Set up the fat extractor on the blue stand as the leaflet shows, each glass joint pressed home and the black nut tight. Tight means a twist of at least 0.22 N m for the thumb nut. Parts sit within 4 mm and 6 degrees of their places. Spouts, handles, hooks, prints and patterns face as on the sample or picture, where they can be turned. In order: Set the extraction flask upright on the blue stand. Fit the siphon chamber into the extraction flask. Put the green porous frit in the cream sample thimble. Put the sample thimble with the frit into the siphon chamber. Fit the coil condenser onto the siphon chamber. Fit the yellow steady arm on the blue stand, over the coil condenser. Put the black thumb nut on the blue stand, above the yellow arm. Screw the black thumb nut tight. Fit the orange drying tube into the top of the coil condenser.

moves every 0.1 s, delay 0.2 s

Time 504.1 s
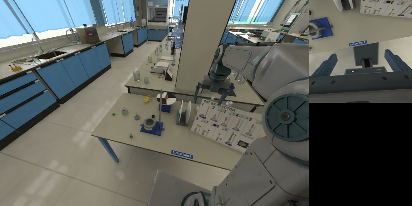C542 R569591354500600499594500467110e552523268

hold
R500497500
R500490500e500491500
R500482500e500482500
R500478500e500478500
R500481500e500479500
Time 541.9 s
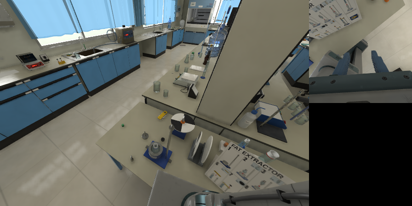C542 R638591221501600500542500409049e554522247

hold
hold
R500500500
hold
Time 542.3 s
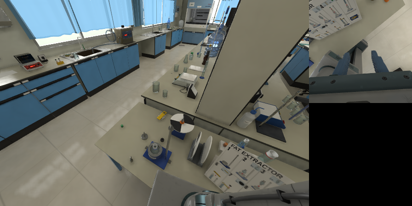C542 R638591221501600501542500409049e554522248

hold
hold
R504503508500497500519 B500500500
R508506517500493500500
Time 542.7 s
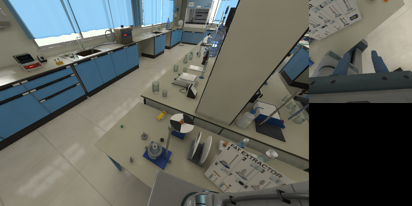C542 R638591221501600501542500409049e554522248

R514513528500487500500
R519519538500481500500
R523523546500474500500
R525525549500470500500
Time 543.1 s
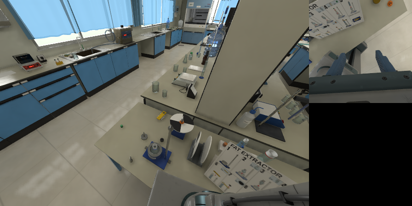C542 R644596232500600501558500419068e558522248

R525527550500467500500
R525528550500465500500
R525527548500464500500
R524526546500463499500
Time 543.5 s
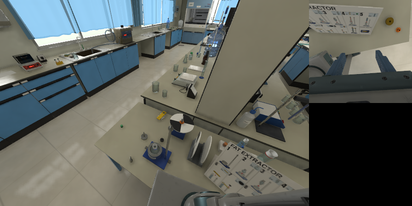C542 R653606251500600501586501449068e569524250

R522526545500463499500
R522527545500464500500
R522527544500464500500e536515506
R523528543500464499500
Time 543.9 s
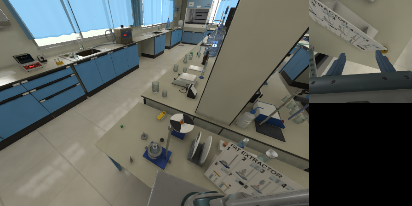C542 R663618271499600500600501502068e584529254

R522528542500464499500
R522529545500464499500
R523532545500464500500
R524534545500465500500
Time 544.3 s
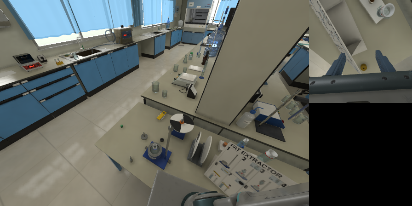C542 R672630290499600500584501554068e600537259

R524537544500466499500
R523539542500468499500
R519540534500473499500
R515540524500479499500
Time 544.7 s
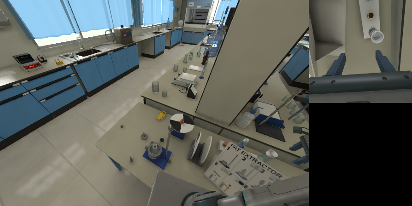C542 R683648311499600500541501591068e616553267

R509531514501486499500
R504521506501492500500
R501510500500496500500
hold
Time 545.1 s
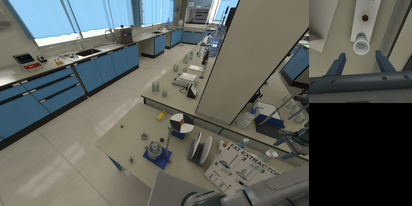C542 R687662319499600500519500598068e624563271

R500500500
hold
R499501500
R497507501
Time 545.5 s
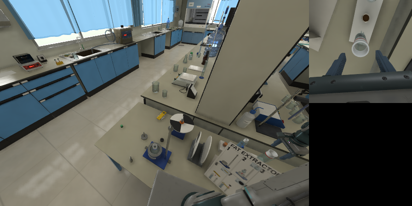C542 R687662319500600500517500598068e624564271

R495513501
R496520501
R498523500
R499519500
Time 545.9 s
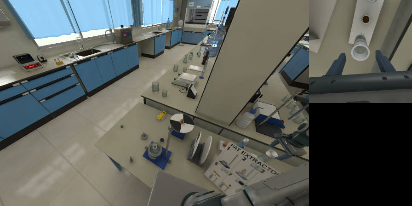C542 R686668319500600500518500598068e625565272

R500513500
R500506500
hold
hold
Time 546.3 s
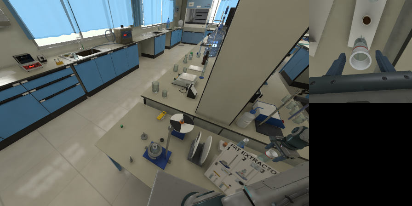C542 R686674319500600500518500598068e627568273

R500499500500500500460
R500500500500500500460
R500500500500500500460
R500500500500500500490
R500500500500500500490
